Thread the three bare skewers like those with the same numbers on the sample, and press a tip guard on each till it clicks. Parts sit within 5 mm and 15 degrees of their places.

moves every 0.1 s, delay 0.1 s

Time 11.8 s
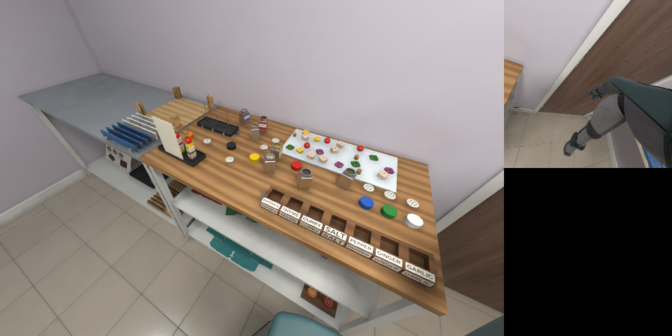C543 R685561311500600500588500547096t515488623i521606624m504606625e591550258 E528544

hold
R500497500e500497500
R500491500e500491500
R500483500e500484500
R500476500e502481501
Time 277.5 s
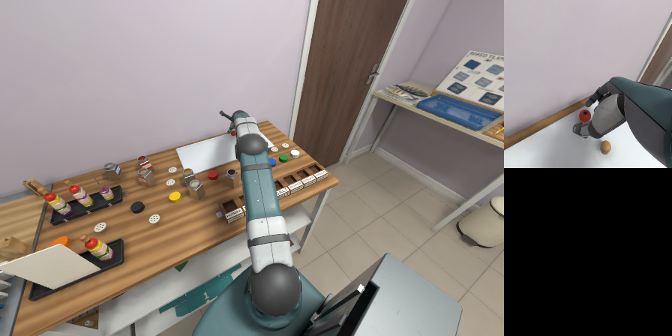C544 R466651484449582527547500588026t515518625i515575625m506544575e495589359 E458544

hold
hold
R501496502
R502494505500501500500
R504504510
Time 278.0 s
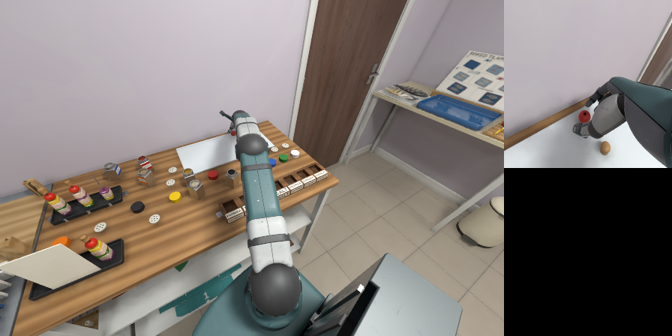C544 R466650485450582527547499588026t515518625i515575625m506544575e496590359 E458544

R505517512499501500500t500507499i500496500
R504525509
R502524503i500496500
R501515500t500504500i500496500
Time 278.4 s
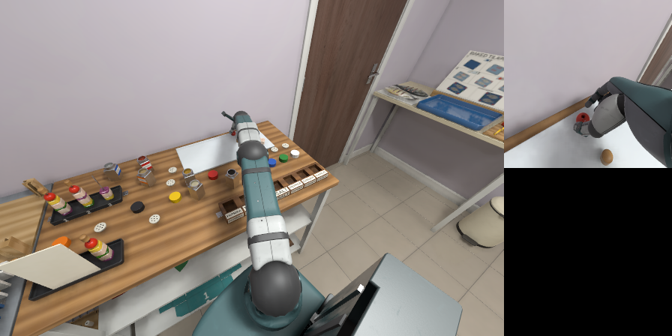C544 R468656489450582527548501588020t515523624i515573625m506544575e496599362 E458544

R500507500i500496500
R500502500t500503500i500496500
Rt500499500i499500500
Rt500503499i500497499m500500499
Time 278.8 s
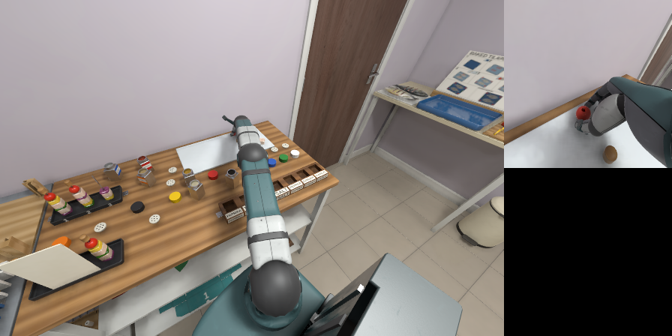C544 R468660489450582527548500588015t515526624i515569625m506544575e496601362 E458544

Rt500507498i501493498m500500497
Rt500508498i501492498
Rt501508499i501492499m500500497
R500499500m500500497
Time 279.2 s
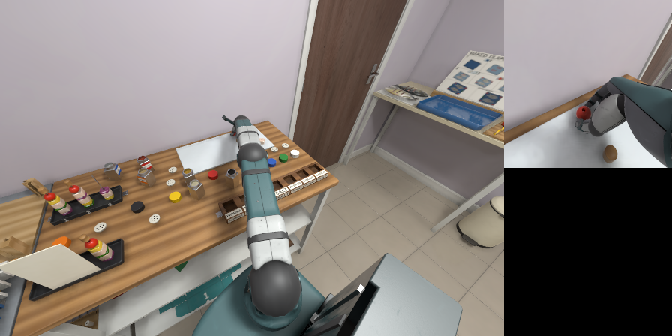C544 R468661489450582527548500588013t515527624i515568625m507544572e496601362 E458544

R500493500m500500497
R499486499t501509498i501492498m500500497
R491481492500499500500i501491498m500500497
R482481483500497500500
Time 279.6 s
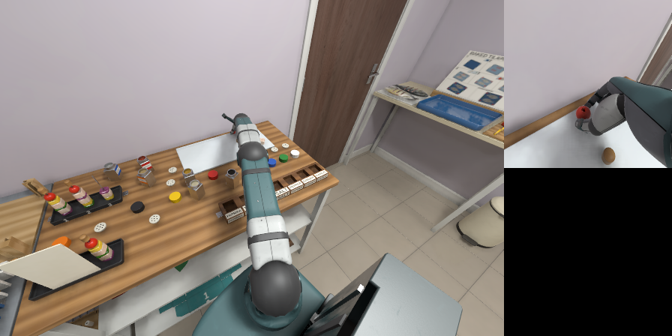C544 R467657488450582527548500588012t515528624i516567625m507544568e496599362 E458544

R471482473500496500500m500500497
R463484465500494500500
R459487462500493500500m500500497
R458488462499493500500
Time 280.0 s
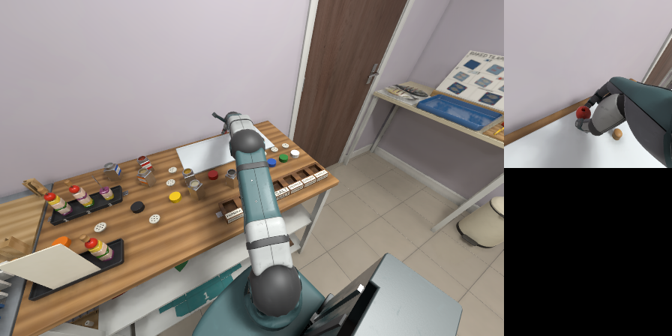C544 R454649476448582524541500591012t516528624i515567625m507544565e492583355 E458544

R458489463499493500500
R458489462499493500500m500501499
R457489462500492500500
R456489461500492500500
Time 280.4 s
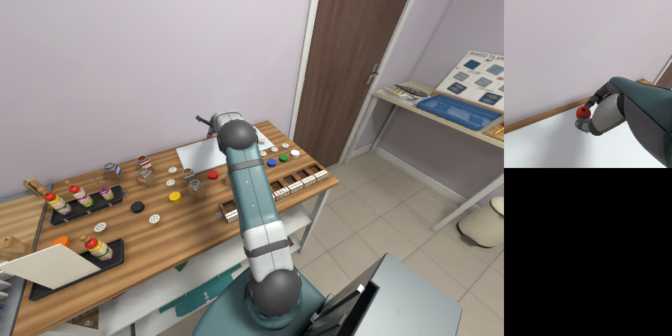C544 R435644458445582517530500595013t516528624i515567625m507545563e485568344 E458544

R456489461500492500500
R457488462499492500500
R457488462499492500500
R457489462500491500500
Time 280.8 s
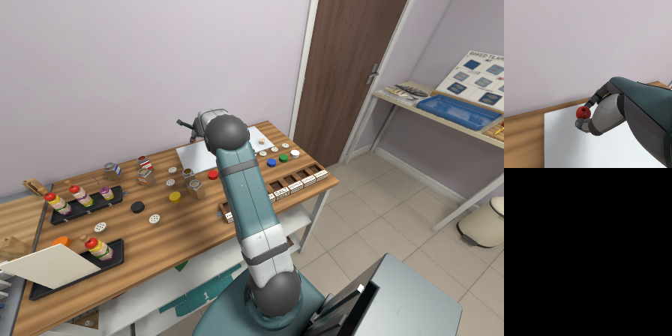C544 R417639441443582510519500598013t516528624i515567625m507545563e481561335 E458544

R456489461500491500500
R456489461500491500500
R457489461500491500500
R457489462499491500500
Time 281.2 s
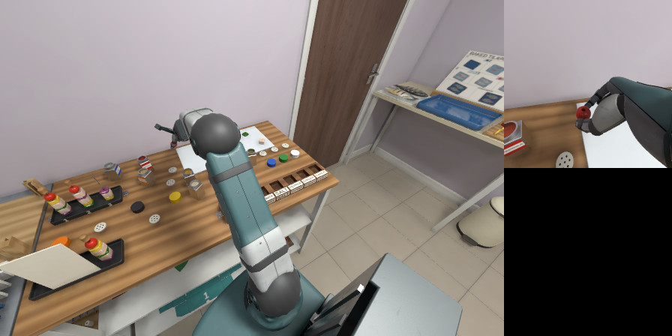C544 R402635427443582504507500600013t516528624i515567625m507545563e477558329 E458544

R457488462499491500500
R457489461500491500500
R457489461500491500500
R457488461500491500500
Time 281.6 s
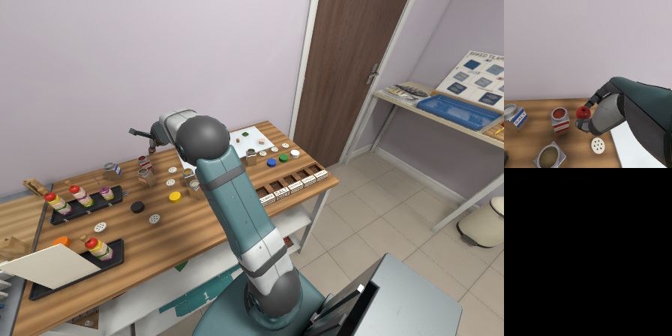C544 R384631410443582496494500600013t516528624i515567625m507545563e473555323 E458544

R457488461500491500500
R457489461500491500500
R458489461500491500500
R458489462500491501500
